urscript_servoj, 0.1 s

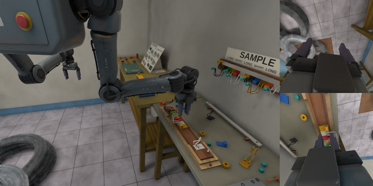R joints 5 -8 79 111 -25 -103 104, 169 -573 945, 1 -2 -100, -36 93 -3, 26. L joints 14 -4 7 89 -24 -104 17, 505 238 957, 0 0 -100, 0 -100 0, 94. Torso joints 593. Base. Camera -493 -440 1387, 88 13 -46, 15 -99 0
servoj([0.0794, -0.1445, 1.3799, 1.9352, -0.4368, -1.8021, 1.8157]) # right
rq_move(185) # right
servoj([0.2433, -0.0697, 0.1293, 1.5604, -0.4193, -1.8138, 0.2994]) # left
rq_move(0) # left
set_torso([0.593])
set_base([0.000, 0.000, 0.0000])

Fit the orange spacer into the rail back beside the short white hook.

servoj([0.0548, -0.1846, 1.3326, 2.0593, -0.4148, -1.8037, 1.8838]) # right
servoj([0.2427, -0.0694, 0.1306, 1.5613, -0.4197, -1.8147, 0.2983]) # left
set_base([0.000, 0.000, 0.0003])
